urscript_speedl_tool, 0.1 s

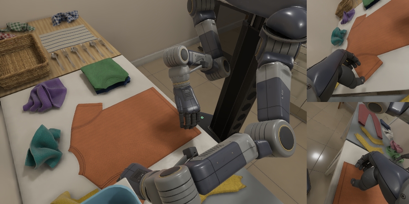R 128 575 477, 0 100 0, 36 0 -93, 36, tips 15 21 125, 21 72 126, 4 72 125, -12 73 122, -28 75 109. L -38 567 221, 0 100 1, 78 0 -63, 36, tips 15 -22 125, 21 -72 126, 4 -72 125, -12 -73 122, -28 -74 109. Base. Camera 1415, 0 71 70, 100 0 0

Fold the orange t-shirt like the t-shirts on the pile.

speedl(in_tool([0.027, 0.050, 0.017, 0.01, 0.00, -0.28]), a=5) # right
rq_move(161) # right
set_thumb([0.000, 0.000, 0.000]) # right
set_index([0.000, 0.000, 0.000]) # right
set_middle([0.000, 0.000, 0.000]) # right
set_ring([0.000, 0.000, 0.000]) # right
set_little([0.000, 0.000, 0.000]) # right
speedl(in_tool([-0.025, -0.019, 0.032, -0.06, -0.06, 0.25]), a=5) # left
rq_move(160) # left
set_thumb([0.000, 0.000, 0.000]) # left
set_index([0.000, 0.000, 0.000]) # left
set_middle([0.000, 0.000, 0.000]) # left
set_ring([0.000, 0.000, 0.000]) # left
set_little([0.000, 0.000, 0.000]) # left
set_base([0.000, 0.000, 0.00])
